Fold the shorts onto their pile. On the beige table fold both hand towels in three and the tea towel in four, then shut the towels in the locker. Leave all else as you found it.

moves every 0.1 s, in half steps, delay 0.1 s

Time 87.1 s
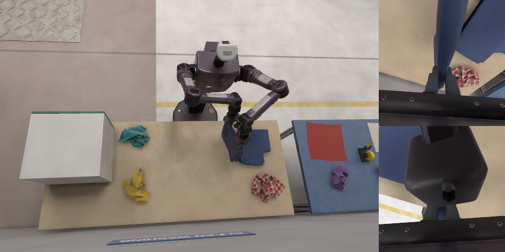C570 R618894386511597477409500458012e539810402 L635894348512595471591501541011e674803419

hold
hold
hold
hold
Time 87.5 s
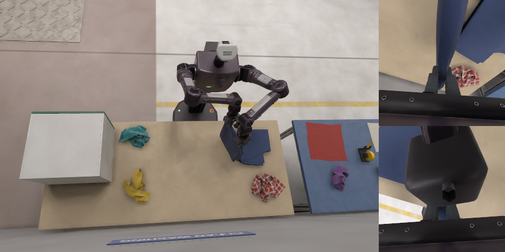C570 R618894386511597477409500458012e539810402 L635894348512595471591501541011e674803419

hold
hold
hold
hold
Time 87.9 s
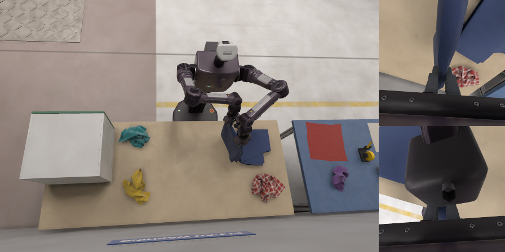C570 R618894386511597477409500458012e539810402 L635894348512595471591501541011e674803419

hold
hold
hold
hold
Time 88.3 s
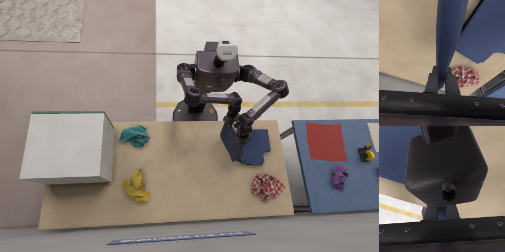C570 R618894386511597477409500458012e539810402 L635894348512595471591501541011e674803419

hold
hold
hold
hold
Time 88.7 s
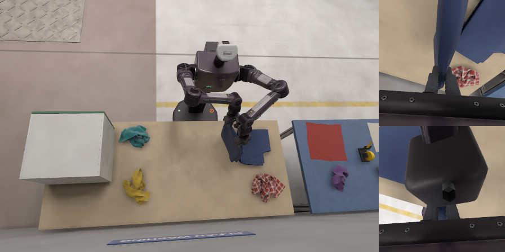C570 R618894386511597477409500458012e539810402 L635894348512595471591501541011e674803419

hold
hold
hold
hold
